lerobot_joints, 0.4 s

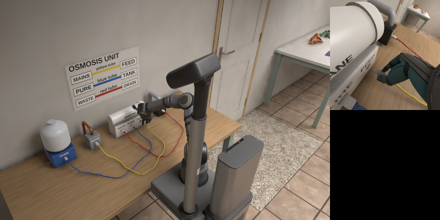R joints 42 55 53 91 93 -60 -36, 594 -101 49, 38 18 -91, 1 -98 -20, 3, tips 14 28 105, 13 51 105, 5 38 53. Torso joints 557. Base. Camera -494 697 1074, 62 -55 -56, -66 -75 2
{"j1.pos": 41.6, "j2.pos": 55.1, "j3.pos": 53.0, "j4.pos": 90.6, "j5.pos": 93.2, "j6.pos": -60.5, "j7.pos": -36.3, "grip.pos": 4, "thumb_x.pos": 13.8, "thumb_y.pos": 28.2, "thumb_z.pos": 104.5, "index_x.pos": 13.0, "index_y.pos": 50.6, "index_z.pos": 105.3, "middle_x.pos": 5.4, "middle_y.pos": 37.8, "middle_z.pos": 52.6, "t1.pos": 556.7, "forward.pos": 0.0, "left.pos": 0.0, "turn_left.pos": 0.0}

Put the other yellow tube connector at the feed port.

{"j1.pos": 39.6, "j2.pos": 56.9, "j3.pos": 52.7, "j4.pos": 86.6, "j5.pos": 93.6, "j6.pos": -61.3, "j7.pos": -38.0, "grip.pos": 0, "thumb_x.pos": 14.9, "thumb_y.pos": 39.3, "thumb_z.pos": 101.2, "index_x.pos": 14.9, "index_y.pos": 38.9, "index_z.pos": 101.3, "middle_x.pos": 5.4, "middle_y.pos": 37.9, "middle_z.pos": 52.9, "t1.pos": 556.7, "forward.pos": 0.0, "left.pos": 0.0, "turn_left.pos": 0.0}
